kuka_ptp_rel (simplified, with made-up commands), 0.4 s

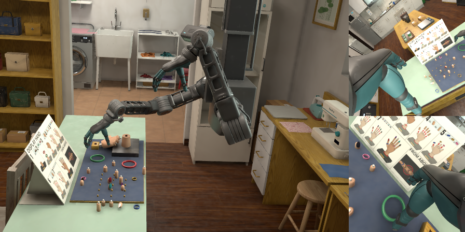R joints 56 14 -55 75 34 -69 27, 670 -19 103, 1 0 -100, 94 35 1, 96, tips 15 -11 123, 21 105 125, 4 105 125, -12 105 122. L joints 126 80 -62 110 99 -115 32, 338 408 561, 0 0 -100, -100 0 0, 96, tips 15 12 123, 21 -106 124, 4 -106 125, -13 -107 122. Torso joints 308. Base. Camera 455 1817 980, -9 -93 -35, -99 7 7

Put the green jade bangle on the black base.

R: PTP_REL {A1 -3.40, A2 -1.04, A3 -1.16, A4 -4.13, A5 -2.42, A6 5.89, A7 -0.49}
R: GRIP(94.5)
R: SET_thumb({thumb_x 0.1, thumb_y 0.6, thumb_z 0.5})
R: SET_index({index_x -0.1, index_y -2.5, index_z 0.3})
R: SET_middle({middle_x 0.0, middle_y -3.9, middle_z 0.2})
R: SET_ring({ring_x 0.0, ring_y -1.3, ring_z 0.0})
L: PTP_REL {A1 -0.02, A2 -0.03, A3 -0.02, A4 -0.02, A5 -0.04, A6 0.07, A7 0.01}
